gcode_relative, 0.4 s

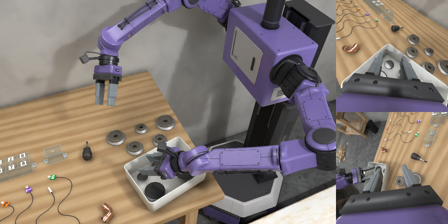R 684 40 236, 32 63 -71, 54 -74 -40, 54. L 601 241 102, 61 -57 -55, -68 -74 0, 48. Camera 738 834 958, -24 -66 -71, -94 33 0

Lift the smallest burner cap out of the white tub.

T1 G91 G1 X0.0 Y0.1 Z0.0
T2 G91 G1 X15.2 Y-14.1 Z-44.0 A0.0 B0.0 C1.2 S48.0
